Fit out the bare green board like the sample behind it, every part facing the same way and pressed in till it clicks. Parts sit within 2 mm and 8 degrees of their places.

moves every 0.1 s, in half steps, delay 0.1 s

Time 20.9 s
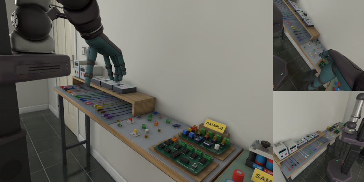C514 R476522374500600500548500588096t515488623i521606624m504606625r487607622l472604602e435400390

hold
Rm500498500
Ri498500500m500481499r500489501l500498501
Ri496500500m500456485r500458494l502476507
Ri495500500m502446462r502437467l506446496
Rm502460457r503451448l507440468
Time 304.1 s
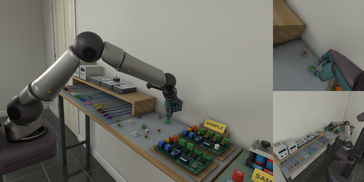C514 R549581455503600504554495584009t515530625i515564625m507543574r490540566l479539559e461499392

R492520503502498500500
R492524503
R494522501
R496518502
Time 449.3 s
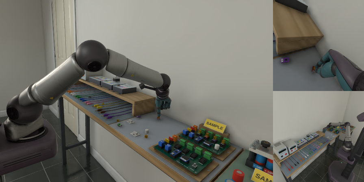C514 R537584466500600503530497595000t514540624i517550625m506544569r490541561l479540555e466506385

R498502498500498500500
R498496498
R498492500t502506499i500497499
R498492500m500500501r500500501l500499501
Ri500498499
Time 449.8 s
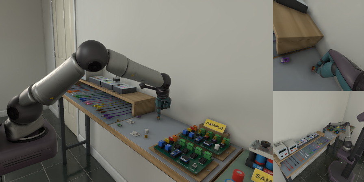C514 R537583466500600503529497596000t514540625i517550625m506544569r490541561l479540555e466506385

Rt501505498m500500502r500499502
Rt501504499i500499500m500500502l501500501
Rt501503499i500501500m500500503r500499502l501500502
Rt501504499r500500502
Rt501505499i500498500l500500502
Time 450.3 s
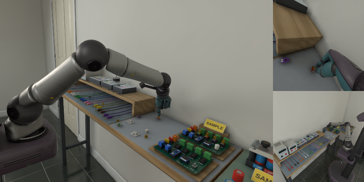C514 R537582466500600503529497596000t514539625i517551625m506544572r490540564l479539557e466506385

Rt501504499i500499500m500500501r500500501
R498496498500512500500t501502499i499501500
R498494498500526500500t501496500i499505501m500500501r500500501
R496492498500542500500t501492500i499509500m500500501l500500501
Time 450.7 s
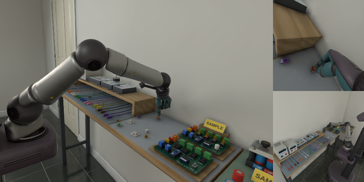C514 R537582466500600503532497595000t514540625i516553626m506544573r490540565l479539559e465505385

R496490498498556498500t501492500i499509500
R496490498498566498500i499506499
R496490498498570498500
R496490498500572498500
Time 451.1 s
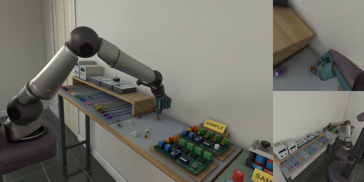C514 R537581466501600502562498578005t515532625i515561625m506544574r490540566l478539560e458496392

R498488498500572498500
R498486498500572498500i500501500
R498486498500572496500
R498488498500570496500
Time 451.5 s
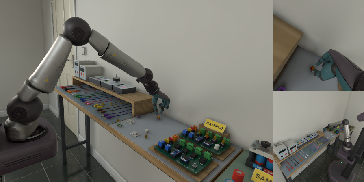C514 R537580465502600501589498545006t515532625i515561625m506544574r490540566l478539560e446486409

R498490498500568496500
R498492498500564496500
R498496496500556498500
R498500496498546498500
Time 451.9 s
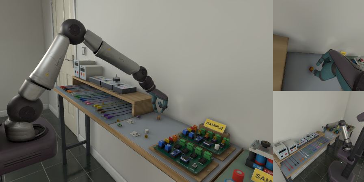C514 R536578465504600501600496506006t515531625i516562625m506544574r490540566l478539560e436485428

R498506496498538498500e490516545
R498510498500526498500
R500512498500514500500
R500512498
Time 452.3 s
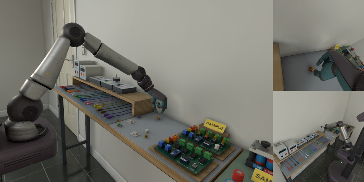C514 R536579465506600500599494485006t515531625i516562625m506544574r490540566l478539560e433488437

hold
R498502498
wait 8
R500500498
R500500496
hold
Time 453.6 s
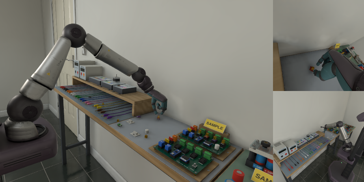C514 R536581464505600499599495484006t515531625i516562625m506544574r490540566l478539560e433488438

R500498498
hold
hold
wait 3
R498510502
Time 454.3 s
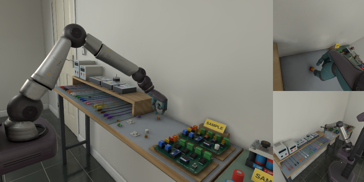C514 R537581464505600499599495484006t515531625i516562625m506544574r490540566l478539560e434488438

R499520506
R499526508
R499524506
R498518502
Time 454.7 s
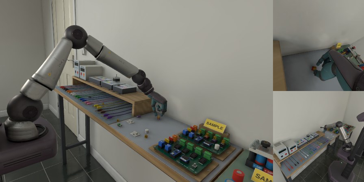C514 R537584466505600499599495484006t515531625i516562625m506544574r490540566l478539560e434490439

R498512498
hold
R500502498
hold
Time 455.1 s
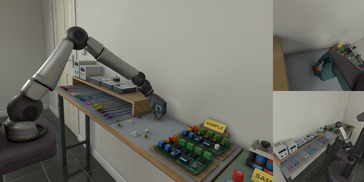C514 R537586466505600499599495484006t515531625i516562625m506544574r490540566l478539560e435491441

Rt500506500i500496500
hold
Rt500506500i500496500
Rt500505500i501496500
Rt500503499i500498499
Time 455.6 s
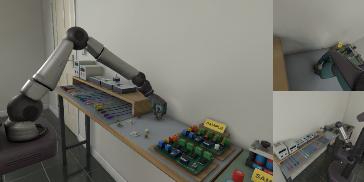C514 R537586466505600499599495484000t515536625i516559625m506544574r490540566l478539560e435491441

Rt500507497i501493497m500500498r500500499l501500498
Rt501512495i502488495m500500497r500500497
Rt501512495m500500497l501500497
Rm500500497r500500497
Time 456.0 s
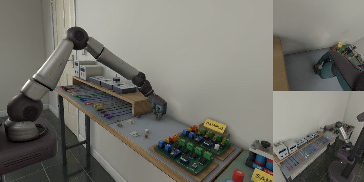C514 R537586466505600499599495484000t515538624i516557625m506544573r490540564l479539558e435491441

Rm500500497r500500497l500500498
Rm500500497r500500497l500500498
Rm500500497r500500497l500500498
hold
